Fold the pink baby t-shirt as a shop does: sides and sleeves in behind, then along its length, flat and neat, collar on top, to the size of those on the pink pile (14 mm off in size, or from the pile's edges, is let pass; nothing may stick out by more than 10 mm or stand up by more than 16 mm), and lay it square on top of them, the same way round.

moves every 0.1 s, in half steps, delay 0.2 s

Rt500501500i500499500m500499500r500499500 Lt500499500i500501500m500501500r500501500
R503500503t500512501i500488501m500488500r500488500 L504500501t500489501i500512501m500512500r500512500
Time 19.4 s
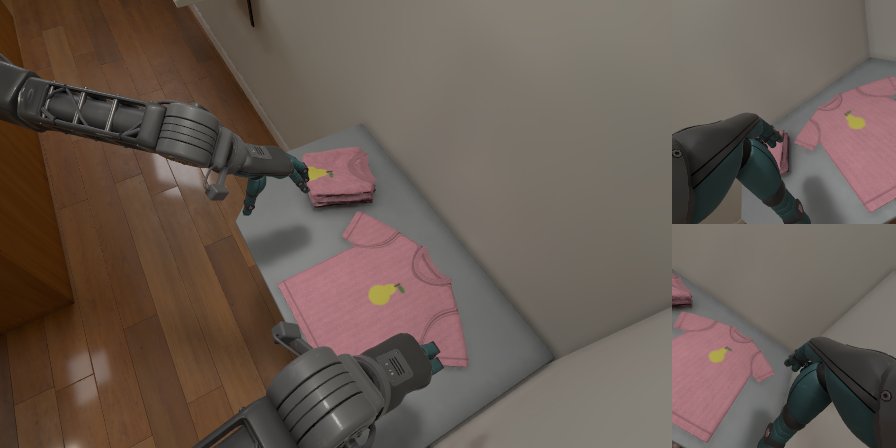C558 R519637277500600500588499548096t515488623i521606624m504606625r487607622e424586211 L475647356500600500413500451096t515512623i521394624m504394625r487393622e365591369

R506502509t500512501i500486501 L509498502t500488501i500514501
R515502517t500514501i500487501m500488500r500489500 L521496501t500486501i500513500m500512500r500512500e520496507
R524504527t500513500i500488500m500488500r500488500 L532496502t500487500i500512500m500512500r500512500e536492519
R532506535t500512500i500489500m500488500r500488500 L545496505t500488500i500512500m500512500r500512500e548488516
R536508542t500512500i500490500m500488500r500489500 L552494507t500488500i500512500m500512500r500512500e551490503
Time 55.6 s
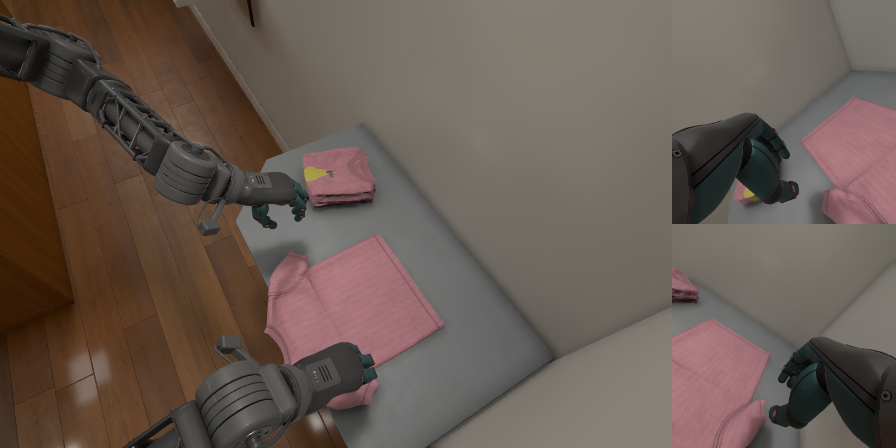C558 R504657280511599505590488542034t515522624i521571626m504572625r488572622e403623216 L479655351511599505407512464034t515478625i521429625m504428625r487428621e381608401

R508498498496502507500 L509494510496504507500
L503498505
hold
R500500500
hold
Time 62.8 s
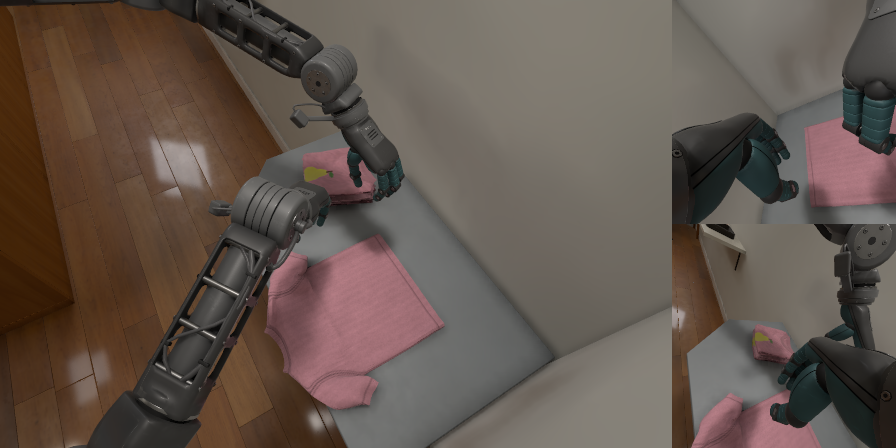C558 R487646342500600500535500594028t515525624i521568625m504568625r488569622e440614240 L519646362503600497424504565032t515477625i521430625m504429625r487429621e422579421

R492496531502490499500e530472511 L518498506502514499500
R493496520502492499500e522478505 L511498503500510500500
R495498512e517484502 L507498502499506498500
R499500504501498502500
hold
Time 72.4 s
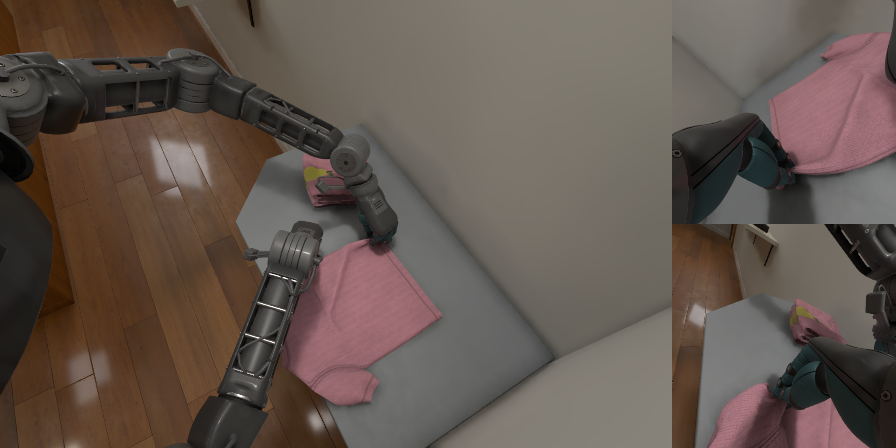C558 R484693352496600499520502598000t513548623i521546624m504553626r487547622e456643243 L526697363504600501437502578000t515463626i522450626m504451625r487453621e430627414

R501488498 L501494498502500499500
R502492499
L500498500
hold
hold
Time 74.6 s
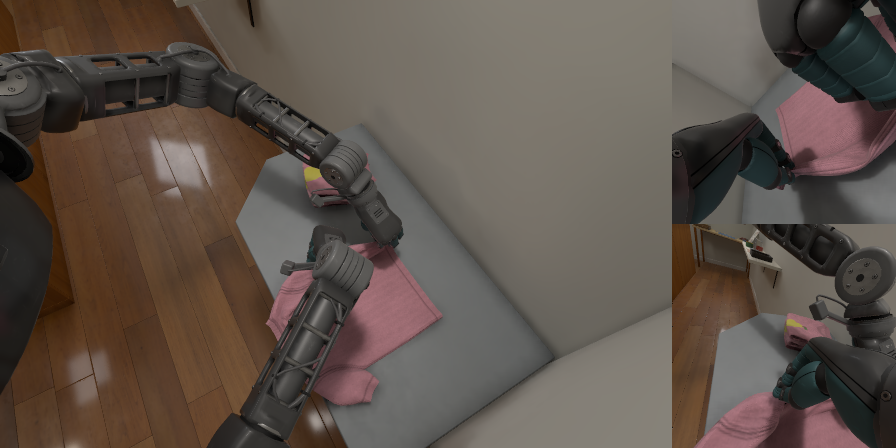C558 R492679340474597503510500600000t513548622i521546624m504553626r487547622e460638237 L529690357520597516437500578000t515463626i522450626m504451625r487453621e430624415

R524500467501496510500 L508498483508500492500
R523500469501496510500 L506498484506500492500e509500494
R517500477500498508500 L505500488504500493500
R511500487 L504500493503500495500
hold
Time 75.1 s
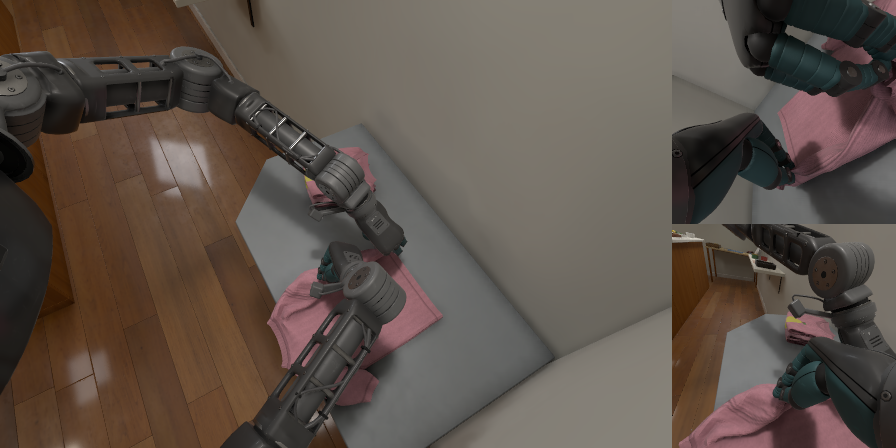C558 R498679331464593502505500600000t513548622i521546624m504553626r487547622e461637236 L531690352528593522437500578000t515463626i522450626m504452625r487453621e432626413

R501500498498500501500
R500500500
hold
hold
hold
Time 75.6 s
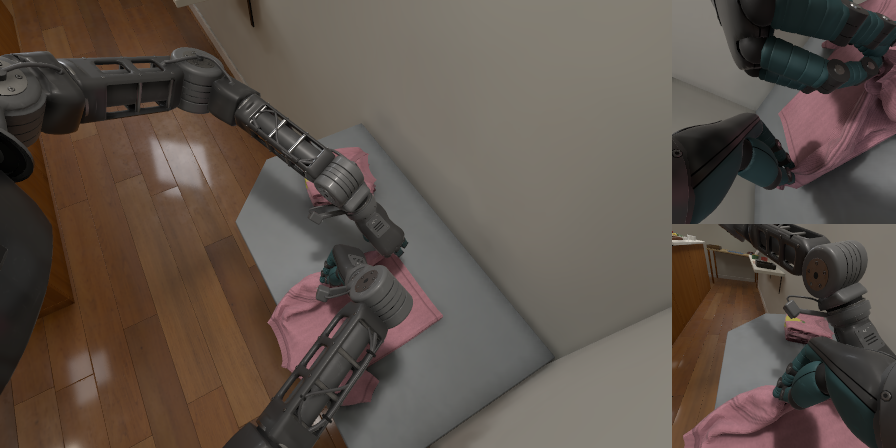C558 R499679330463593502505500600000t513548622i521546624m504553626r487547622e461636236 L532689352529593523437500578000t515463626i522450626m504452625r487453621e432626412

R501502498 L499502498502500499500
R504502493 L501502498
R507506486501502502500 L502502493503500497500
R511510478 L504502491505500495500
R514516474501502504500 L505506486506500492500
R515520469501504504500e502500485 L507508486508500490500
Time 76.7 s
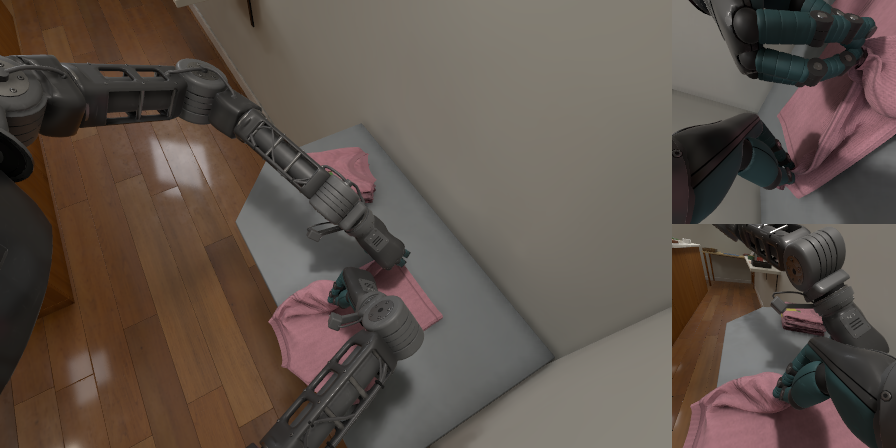C558 R503686321459591504508500600000t513548622i521546624m504553626r487547622e461637232 L534692347538587531437500578000t515463626i522450626m504452625r487453621e433630409

R507530486 L504514491508500492500
R504526491500502500500 L502514493506500492500
R502520493 L500512494
R501512498 L501508498503500497500
R501508498 L502504499
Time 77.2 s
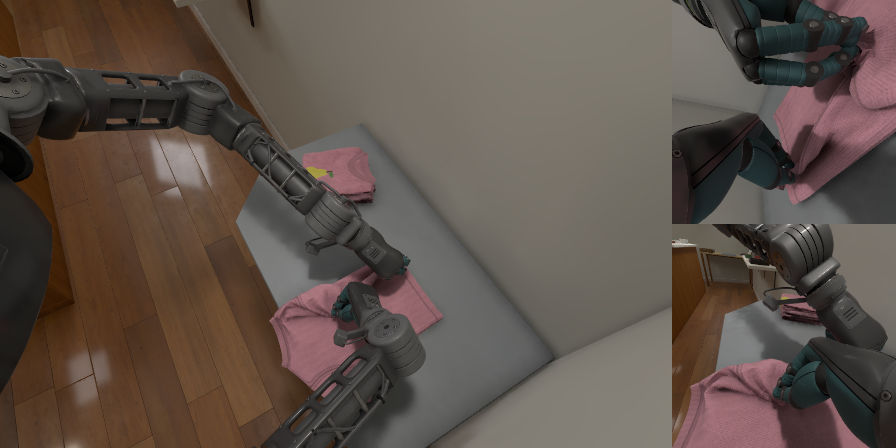C558 R505693318458591504510500600000t513548622i521546624m504553626r487547622e459639233 L535696345544582536437500578000t515463626i522450626m504452625r487453621e433634406

hold
hold
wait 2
R499496502 L500498500
R497492503 L499494502498500501500
R493486506499500498500 L498490507
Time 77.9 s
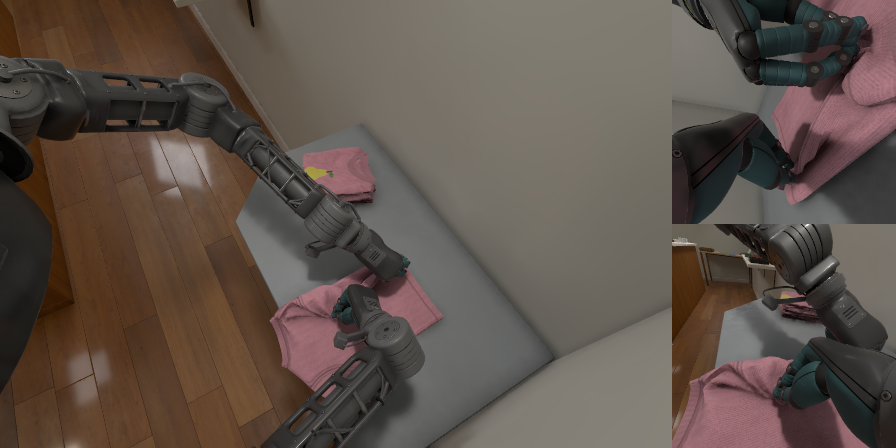C558 R505695317458591504510500600000t513548622i521546624m504553626r487547622e459639233 L535696345545581537437500578000t515463626i522450626m504452625r487453621e433635405

R490480509498500494500 L495488512497500503500
R485480514500500494500 L493486514
R484482517501500496500 L493488514499500502500
R484490517499500498500 L493492514
R483496515499500498500 L493498514
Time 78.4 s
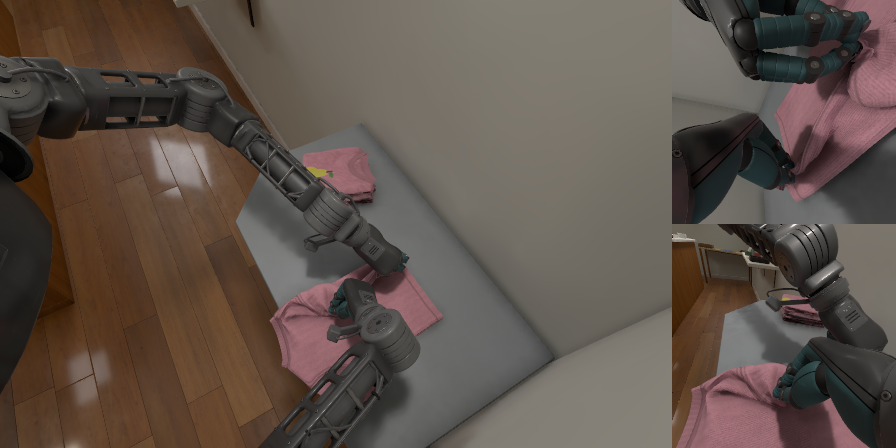C558 R503691319461592504510500599000t513548622i521546624m504553626r487547622e459640230 L534694347544583535437500578000t515463626i522450626m504452625r487453621e432633407

R483504515 L493504512
R485512514 L493508512501500498500
R488514516 L494510510
R491514513 L494510508503500497500
R494510508 L497510503
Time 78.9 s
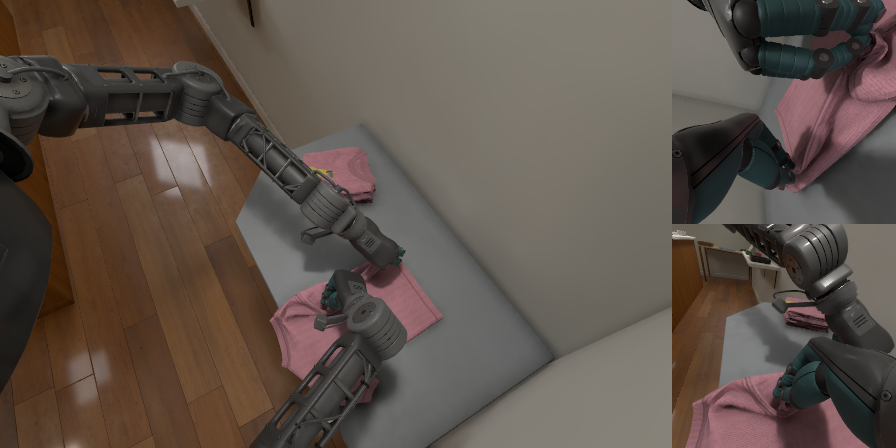C558 R499690323463593504510500599000t513548622i521546624m504553626r487547622e458641231 L532694350544582536437500578000t515463626i522450626m504452625r487453621e430632410

R495508503 L498506501
L500502500
hold
hold
Rt506521489i498488494m501490495r500502500
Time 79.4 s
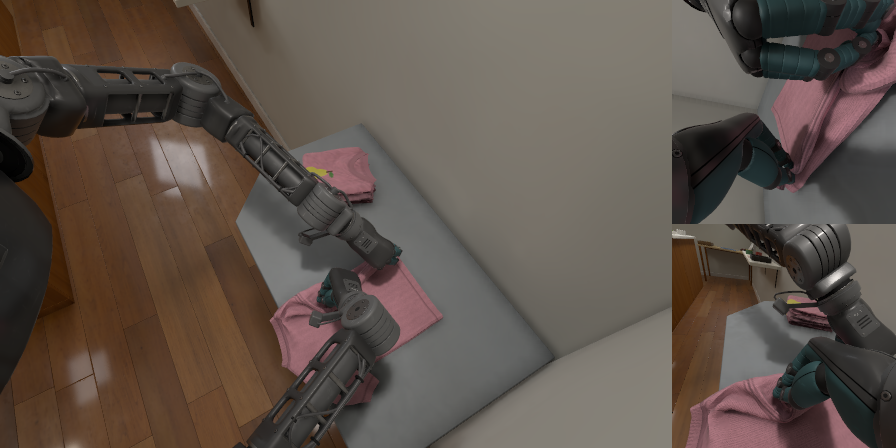C558 R497693325463593504510500599000t513548622i521546624m504553626r487547622e457642232 L531696352545581537437500578000t515463626i522450626m504452625r487453621e429633410

Rt504505496i500500499m500501498r499510501
Rt503486502i501514502m500509499r500514500
Rt503481502i501519501m500511499r500516500
Rt503480503i500514501m500508500
Ri499509500m500506500r500507500
Ri499504500
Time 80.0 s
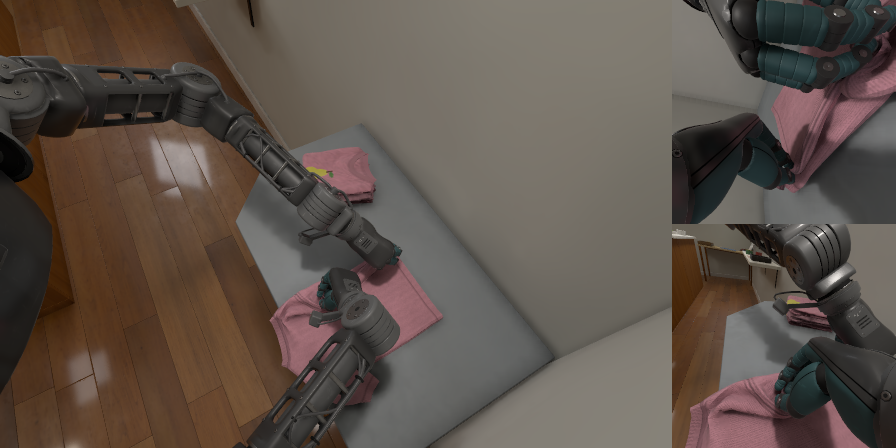C558 R497693325463593504510500599012t515535624i522560625m504562625r487562622e457642232 L531696352545581537437500578000t515463626i522450626m504452625r487453621e429633410

Rt500499500
hold
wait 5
R500496500
R499492498499502496500
R499484498498504492500
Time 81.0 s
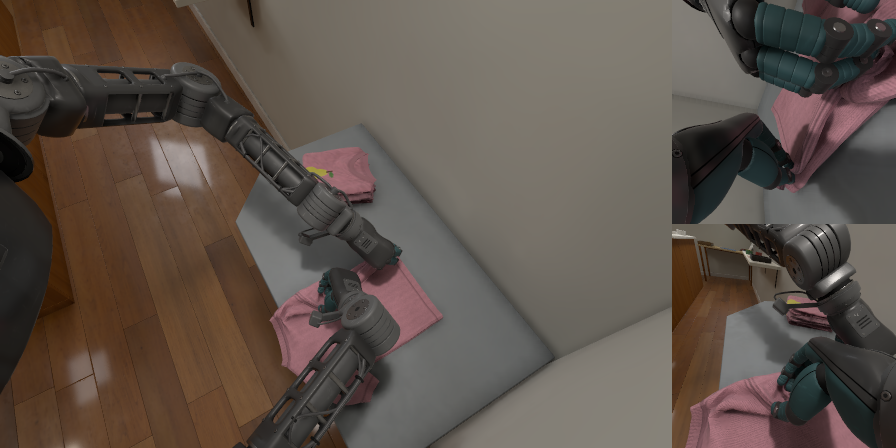C558 R497693325463593504510500599024t515527624i521566625m504566625r487567622e457642232 L531696352545581537437500578000t515463626i522450626m504452625r487453621e429633410

R497474497499504490500
R497466495498506486500
R495462495497508482500e504490460
R493464498496510478500
R503500497500500500500
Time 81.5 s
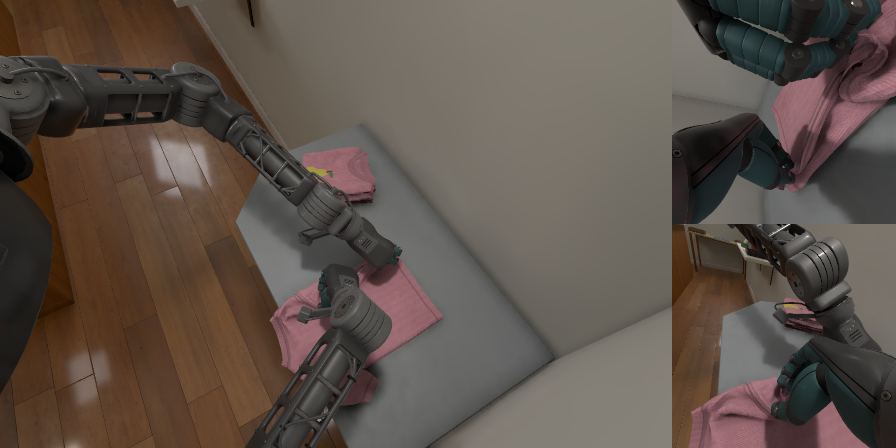C558 R497687325472596504514500599024t515527624i521566625m504566625r487567622e457642227 L531696352545581537437500578000t515463626i522450626m504452625r487453621e429633410

hold
hold
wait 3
Re487518512
Re471536524
Re465542532
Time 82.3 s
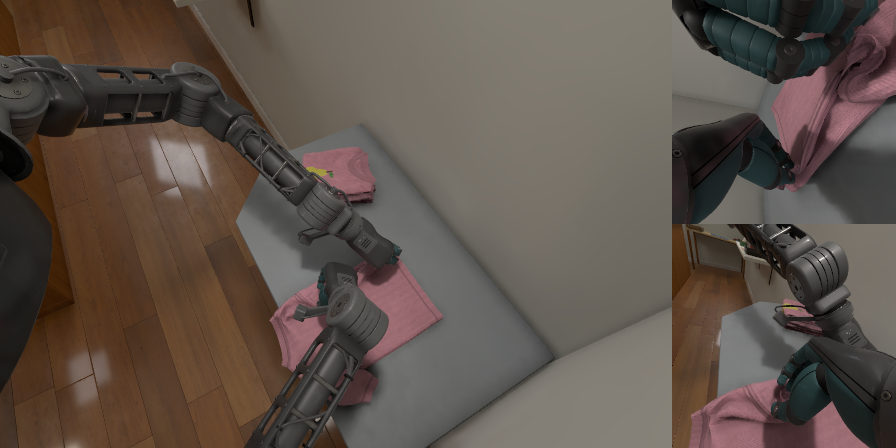C558 R497687325472596504514500599024t515527624i521566625m504566625r487567622e457642226 L531696352545581537437500578000t515463626i522450626m504452625r487453621e429633410

R497500503e464538536 L498500501
Re463534541
Re464532543
Re464528545
Re470522541
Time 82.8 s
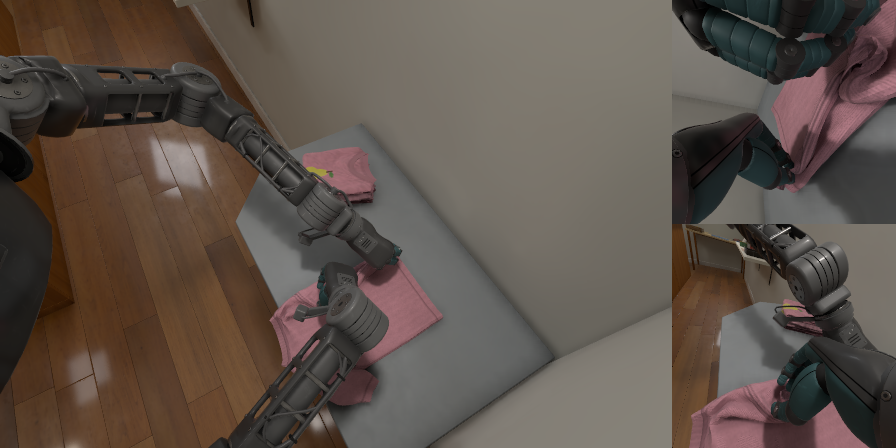C558 R497686325472596504514500599024t515527624i521566625m504566625r487567622e448651234 L531696352545581537437500578000t515463626i522450626m504452625r487453621e429633410

hold
hold
hold
hold
hold
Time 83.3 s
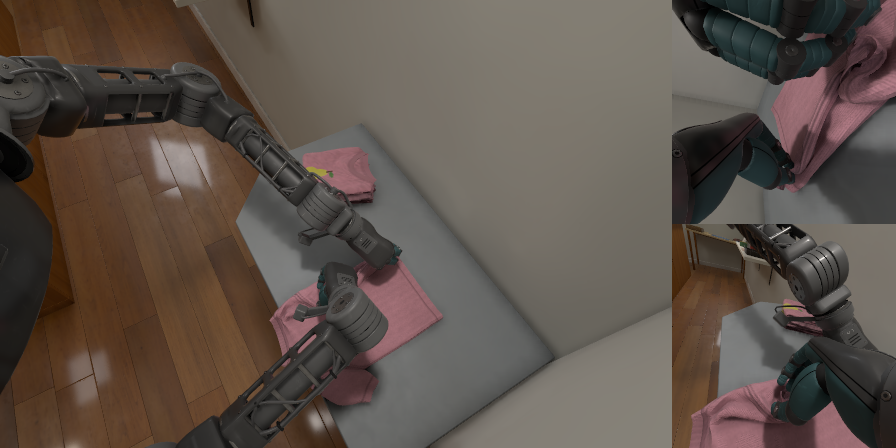C558 R497687325472596504514500599024t515527624i521566625m504566625r487567622e443656241 L531696352545581537437500578000t515463626i522450626m504452625r487453621e429633410

R501500504499500498500t500498500i500501500m500502500r500502500
R502500508498498494500e505494497
R504500515499498490500i500501500e511492495
R508500521498498486500e512490497
R507502525497496482500e509492504
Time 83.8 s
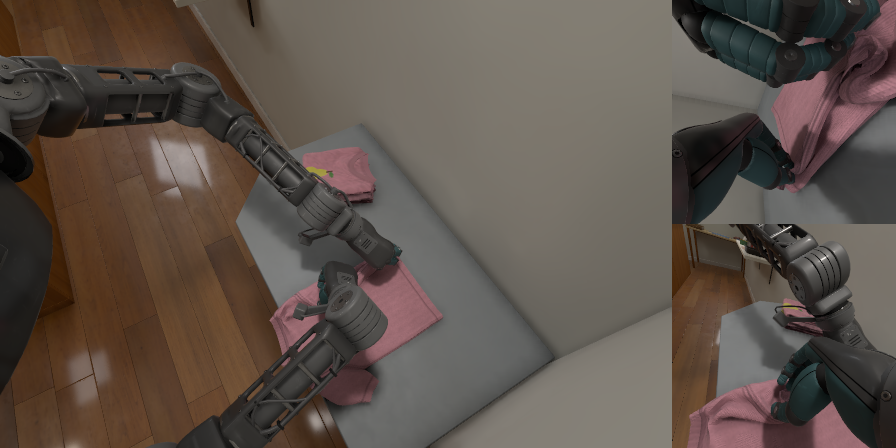C558 R497687325474596504514500599026t515526624i521567625m504567625r487568622e443655241 L531696351545581537437500578000t515463626i522450626m504452625r487453621e429633410

R508502529497494480500e513488503
R507504527497496482500e515488500
R508504523500496484500e512490499
R507508519501496487500
R504512515499496490500
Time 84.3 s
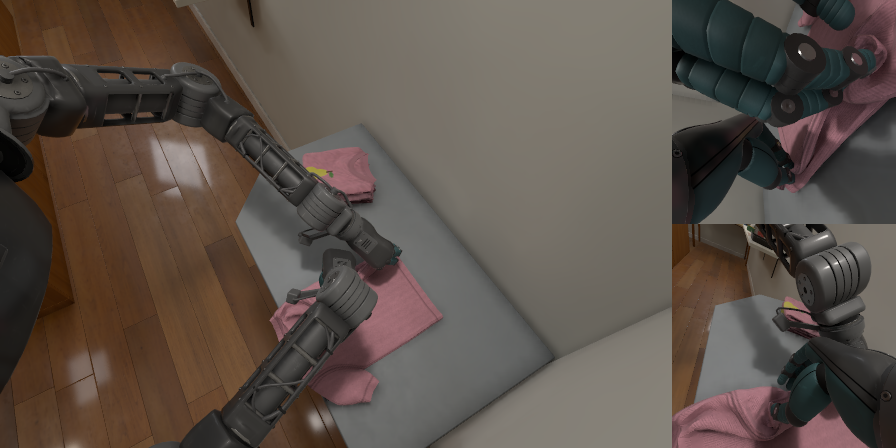C558 R499687332488599501510501599027t515526624i521568625m504568625r487569622e447652241 L531696352545581537437500578000t515463626i522450626m504452625r487453621e429633410

R501516512500498492500
R501520510500498492500e503496497
R502522506e509494494
R503520503499500496500e509494494
R502520501
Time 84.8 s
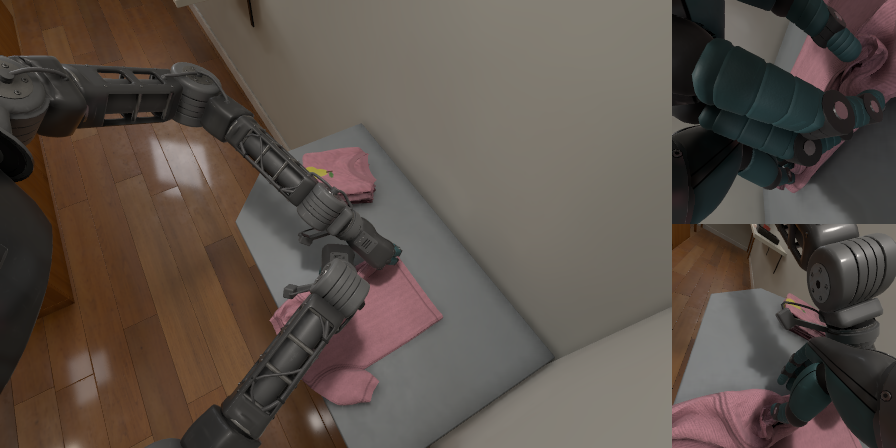C558 R501691336498600500507500600027t515526624i521568625m504568625r487569622e447651242 L531696352545581537437500578000t515463626i522450626m504452625r487453621e429633410

R499516502
R499512502
R501508502
hold
hold
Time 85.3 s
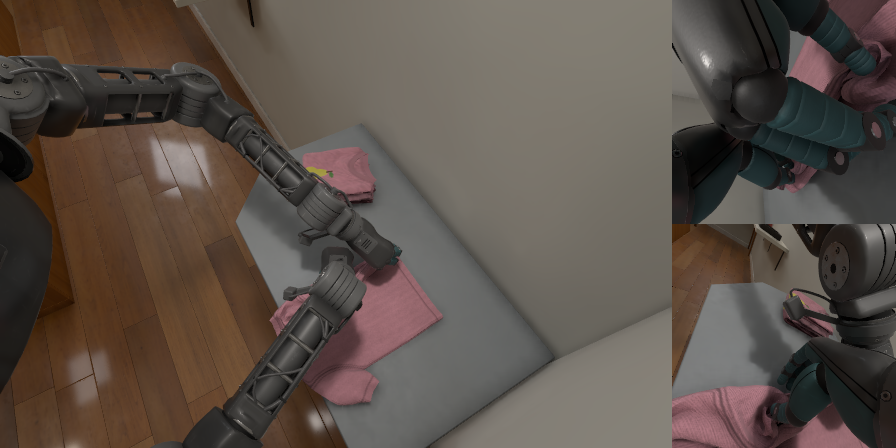C558 R501695337500600500507500600027t515526624i521568625m504568625r487569622e448651242 L531696352545581537437500578000t515463626i522450626m504452625r487453621e429633410

hold
R499496498t501503500i500498500m500499500r500494500
R499492498t501513497i500493498m500496499
R498488501t501505499i500497499m500498499
R499488502t501513496i500493498m500496499r500497500
R498494507t500499501i500501501m500500501
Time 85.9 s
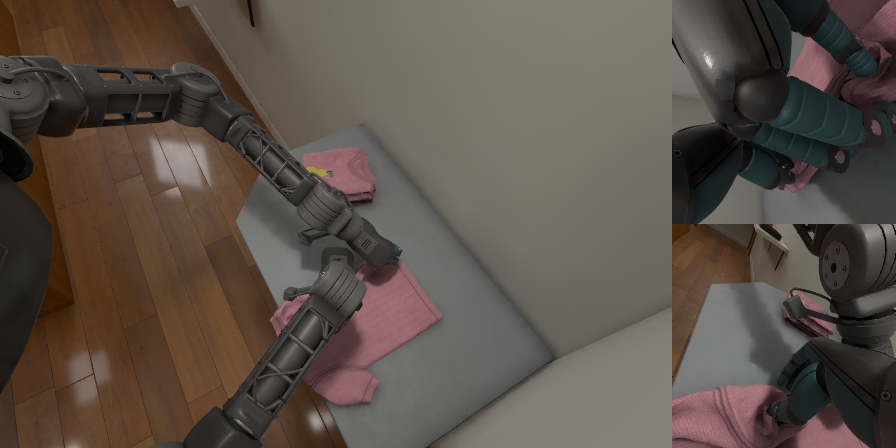C558 R501695336500600500507500600025t515527624i521566625m504567625r487566622e448651242 L531696352545581537437500578000t515463626i522450626m504452625r487453621e429633410

R497500511t500507499i500497500m500498500
R499506511t499492503i500505502m500501501r500503500
R500510506t499492502i500503501r500504500
R501512502
R500512500e507496494
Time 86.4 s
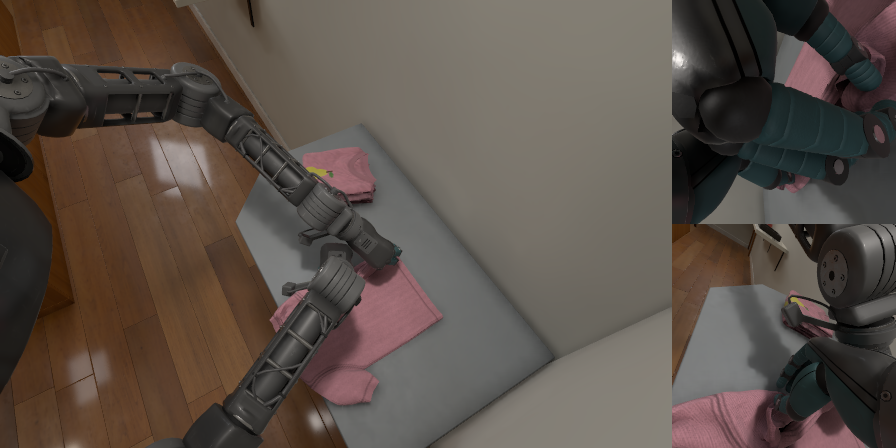C558 R501694338499600500507500600011t516537623i521562625m504564625r487562622e448650243 L531696352545581537437500578000t515463626i522450626m504452625r487453621e429633410

R500508500t500499500e512492491
R502504499e510492491
Re505496495
hold
hold
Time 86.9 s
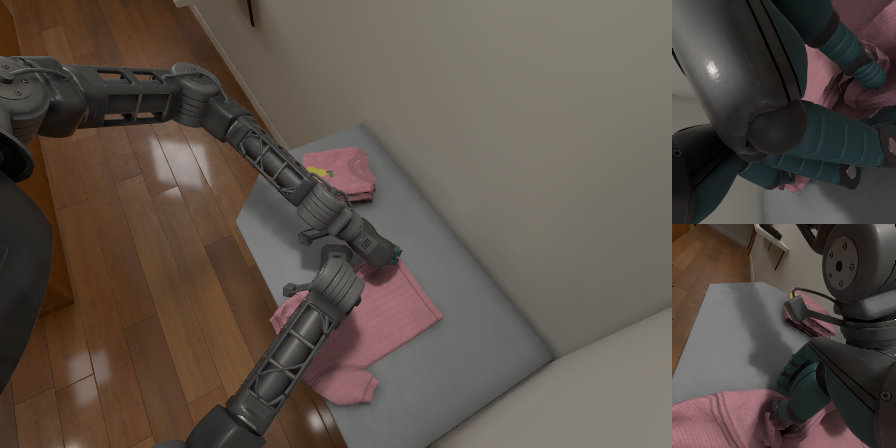C558 R501696339500600500507500600021t515529624i521565625m504565625r487565622e450649242 L531696351545581537437500578000t515463626i522450626m504452625r487453621e429633410

R500500500
Rt500505500i500495500m500495500r500494500
hold
Ri500494500m500495500r500494500
Rt500504500i500494500m500495500r500494500
Rt500504500i500494500m500495500r500494500
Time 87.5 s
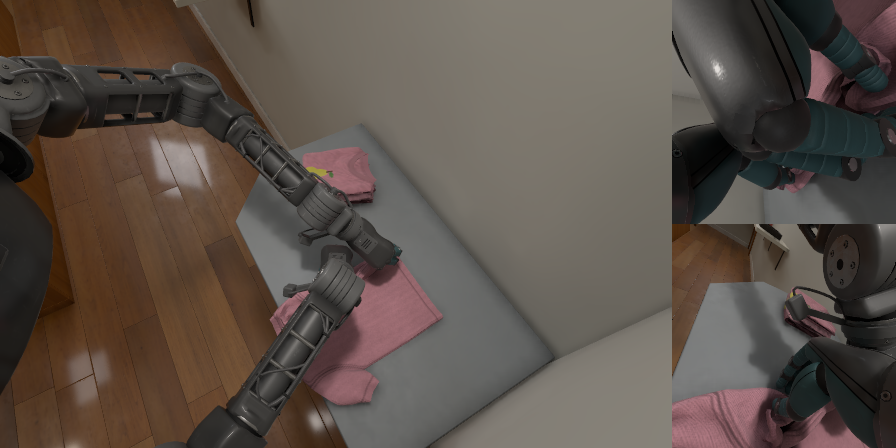C558 R501696338500600500507500600013t515533624i521560626m504561625r487560622e450649242 L531696351545581537437500578000t515463626i522450626m504452625r487453621e429633410

Rt500504500i500494500m500494500r500494500
Rt500505500i500494500m500494500r500494499
Rt500505500i500494499m500494500r500494499
Rt500505500i500494499m500494500r500495500
Rt500507499i500495498m500494499
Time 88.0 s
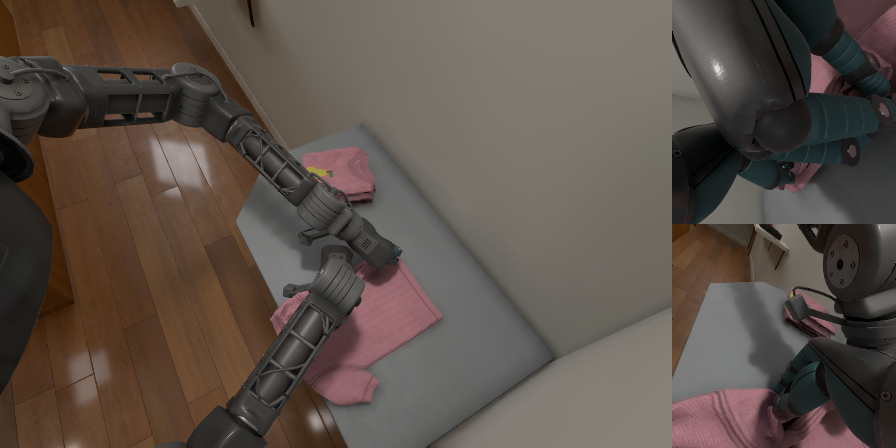C558 R501696338500600500507500600000t515538625i521552626m504553626r487551622e450649242 L531696351545581537437500578000t515463626i522450626m504452625r487453621e429633410

Rt501509497i499495498m500496498
Rt502523492i498489496m501493496
Rt504532485i498487493m501490494
Rt505535483i498485492m501489494
Ri498484492
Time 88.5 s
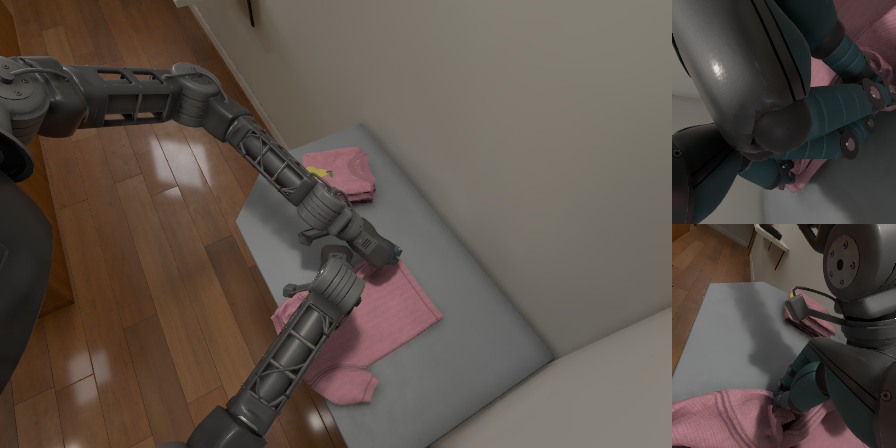C558 R501696339500600500507500600000t514539625i520546624m504550626r487547622e450649242 L531696351545581537437500578000t515463626i522450626m504452625r487453621e429633410

hold
hold
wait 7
R498498501
R496494501500498500500 L501498502499500502500
R494488502 L499496504497500503500
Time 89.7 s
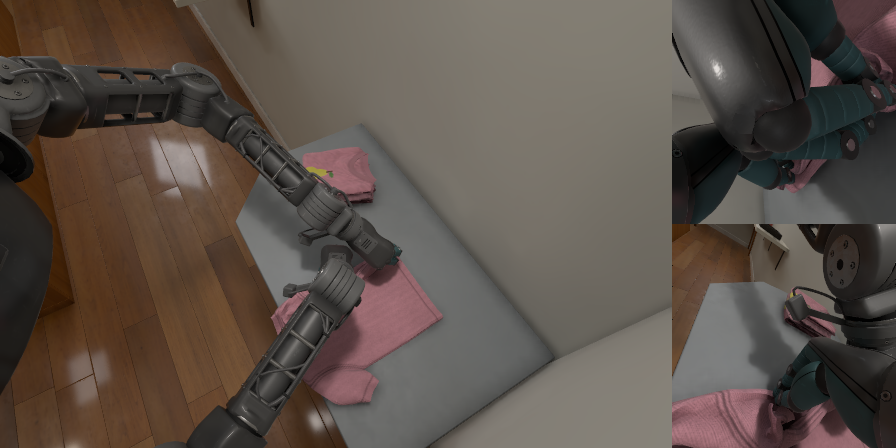C558 R501696339500600500507500600000t514540625i521545624m504550626r487547622e450649242 L531696351545581537437500578000t515463626i522450626m504452625r487453621e429633410

R494480502 L500492506495500505500
R490474503500498500500 L498492507494500508500
R486470502 L498492509494500508500
R481466505500496500500 L497492511492500510500
R476464504500496500500 L495490512491500513500
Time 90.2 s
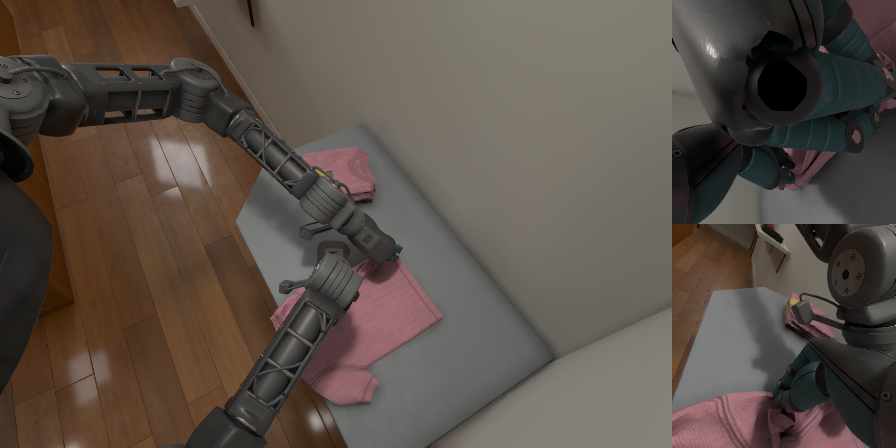C558 R499692339500600500506500600000t514540625i521545624m504550626r487547622e450649241 L531694353541585534437500578000t515463626i522450626m504452625r487453621e429631411

R475466507500496500500 L495492514489500513500
R472472505500496500500 L495494514489500513500
R470478506500496500500 L495496514489500513500
R467482507500496500500 L495496514489500513500
R465484509500496500500 L496498516489500513500
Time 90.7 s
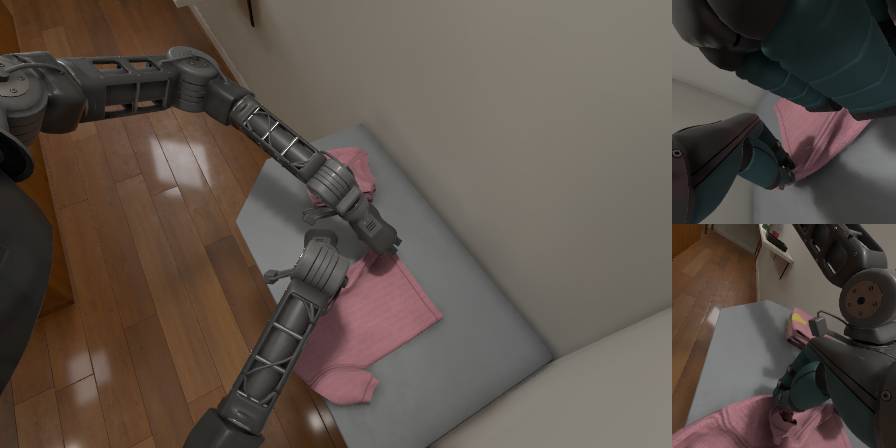C558 R492683340500600500502500600000t514540625i521545624m504550626r487547622e451649239 L529693356531591526437500578000t515463626i522450626m504452625r487453621e429627414

R463486510500494500500 L496500516489500513500
R461490510 L498502515491500513500
R459492509501496502500 L497502513491500513500
R461492508501496502500 L497502511490500511500
R465494509500496500500 L497504511492500508500
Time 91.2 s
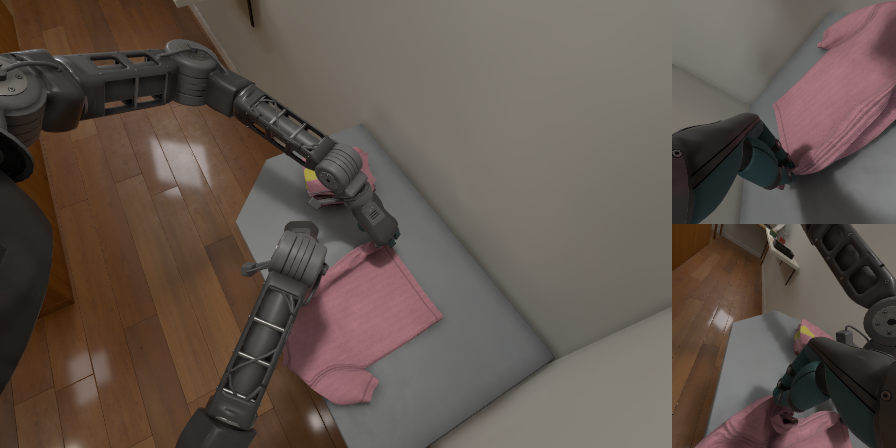C558 R482680343500600500498500600000t514540625i521545624m504550626r487547622e449650239 L528693359520596517437499578000t515463626i522450626m504452625r487453621e429624416

R469496508 L499504511494500508500
R473498507500498500500 L498504507494500508500
R479498506 L499504504495498505500
R483498505500498500500 L499504504497500505500
R486500504 L499502504497500505500
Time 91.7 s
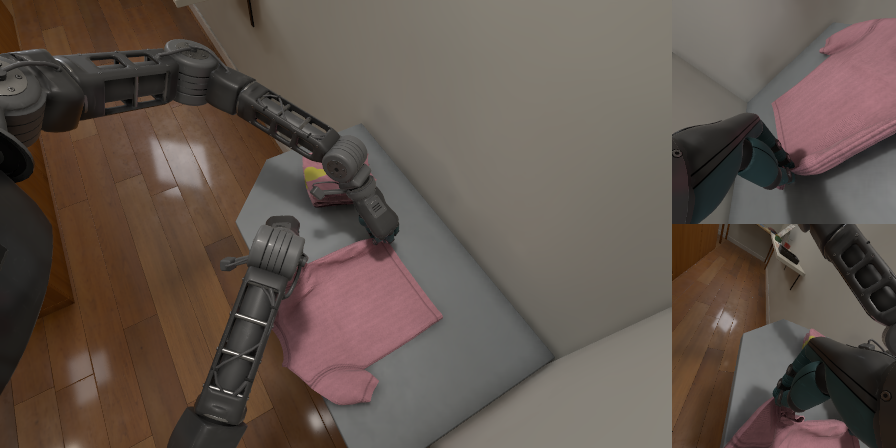C558 R474678345500600500496500600000t514540625i521545624m504550626r487547622e448652239 L527694361512599510437500578000t515463626i522450626m504452625r487453621e430624416

R492500502 L499502504
R496500501
hold
hold
hold
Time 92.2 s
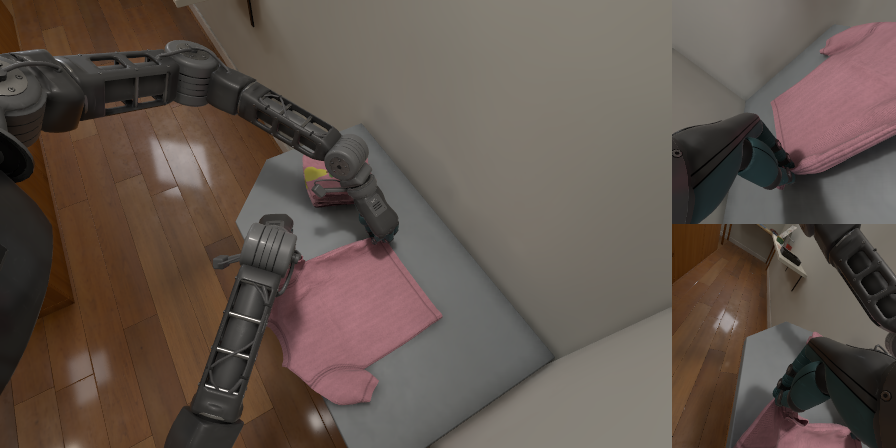C558 R471678345500600500495500600000t514540625i521545624m504550626r487547622e447652239 L526694362510599509437500578000t515463626i522450626m504452625r487453621e430624415

Re491506506
Re472520518
Re454530531
R499500502500498500500e448530537
Re448526539
R500500500e459520532
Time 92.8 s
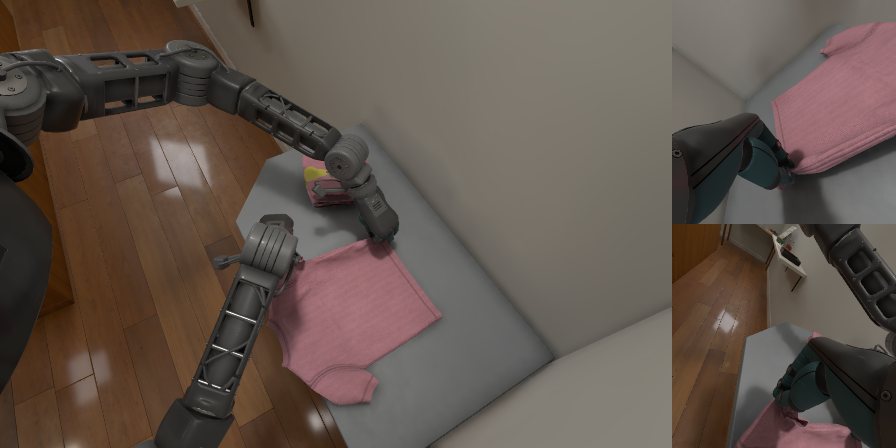C558 R472678345500600500495500600000t514540625i521545624m504550626r487547622e441656243 L526694362510599509437500578000t515463626i522450626m504452625r487453621e430624415

hold
hold
hold
hold
hold
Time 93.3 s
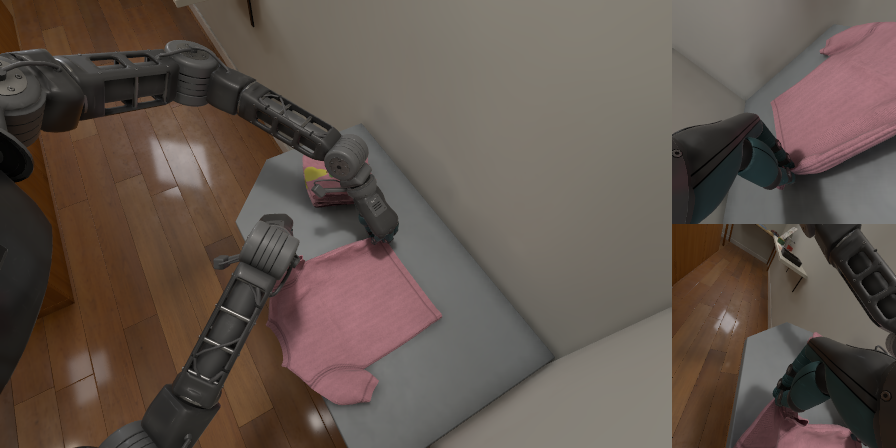C558 R472678345500600500494500600000t514540625i521545624m504550626r487547622e433660249 L526694362510599509437500578000t515463626i522450626m504452625r487453621e430624415

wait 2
R501498498
R503496495501500502500e511494489 L499498498501500498500
R506494490499500504500e520492482 L501498496
R509492485499500504500e522490480 L501498496503500495500
R509488481500500506500e524490475 L503498495505500495500
R510486477500500506500e529486469 L500498494507500494500
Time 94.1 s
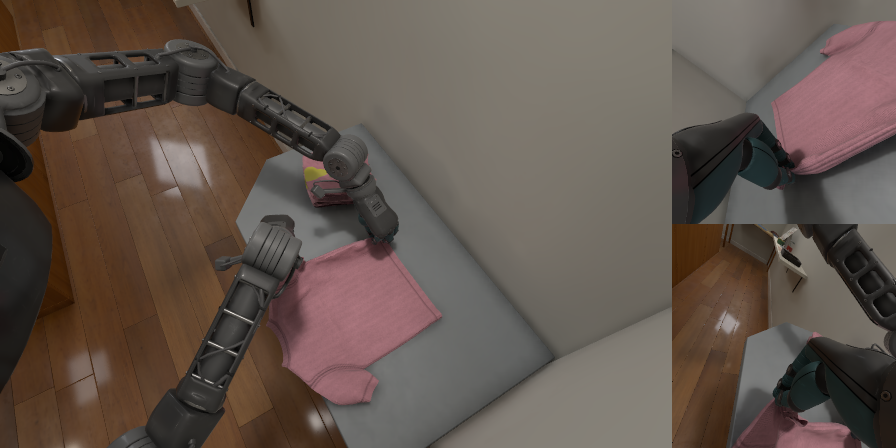C558 R472677344498600500494500600000t514540625i521545624m504550626r487547622e436659247 L527694362511599509437500578000t515463626i522450626m504452625r487453621e430624416

R513488472500500508500e526488472 L502498491506500492500
R516488467499500511500e523486471 L504496491508500490500
R519490462499500513500e526484466 L502498491510500489500
R521490461499500513500e521486470 L503498489510500489500
R524494458500502515500 L503500489510500489500
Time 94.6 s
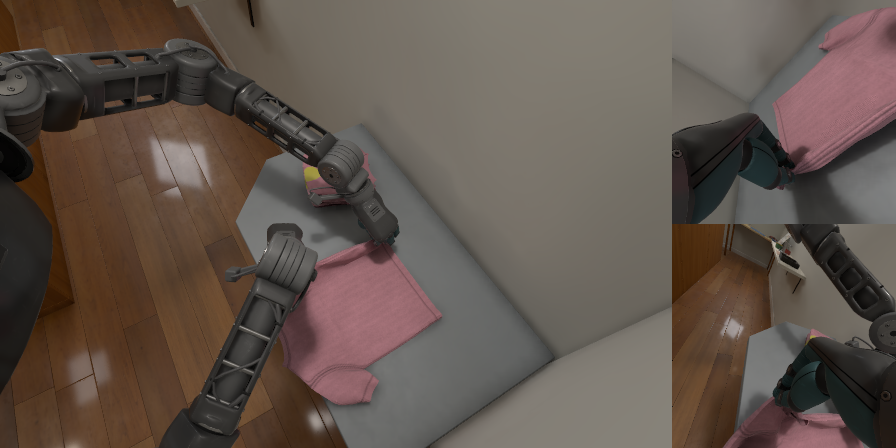C558 R475674337491600499494500600000t514540625i521545624m504550626r487547622e442656240 L527693360519597516437500578000t515463626i522450626m504452625r487453621e429624416

R523498461500500515500 L503500489509500487500
R524506458498500515500e516488473 L502502491509500487500e500502500
R526510458498502515500e522482465 L501502489509502487500
R529514455498502517500e514486467 L503502489511500489500
R527518455500502516500 L503504487510500489500
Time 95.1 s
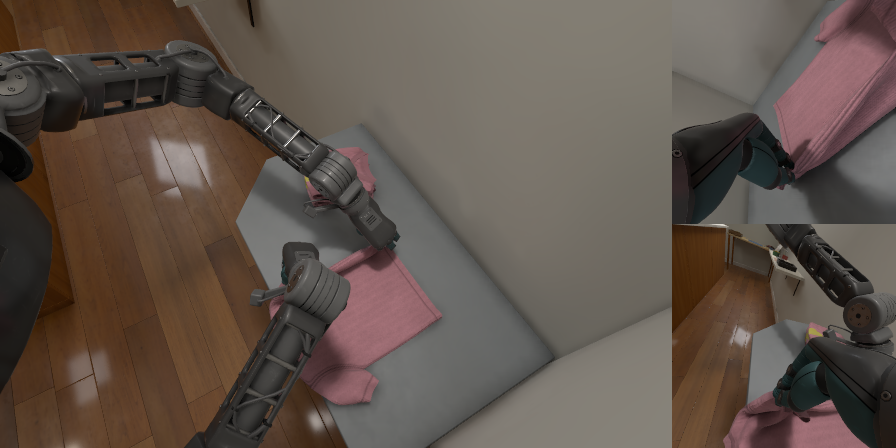C558 R480673327480598499494500600000t513540625i521545624m504551626r487547622e447653233 L528693358528593523437500577000t515463626i522450626m504452625r487453621e429624415

R526522456500504516500 L504504491510500489500
R522526459500504515500 L502504493509500487500
R522526465499504513500 L504504491510500489500
R519526470499504511500 L501506489508500490500
R518528473498504509500 L504504493508500490500
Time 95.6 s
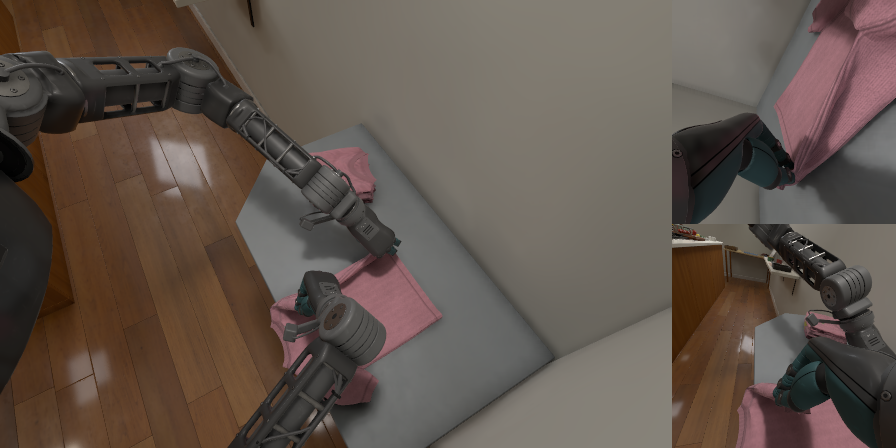C558 R487679314464593499498500600000t513541625i521545624m504551626r487547622e448651227 L530694355539586532437500578000t515463626i522450626m504452625r487453621e429627414

R514530476498504509500 L502504493508500492500
R511530478500504508500 L501504496506500492500
R509530481500504506500 L501506496506500492500
R509528485499504504500 L501508496505500495500
R507526488501502504500 L501506496503500497500
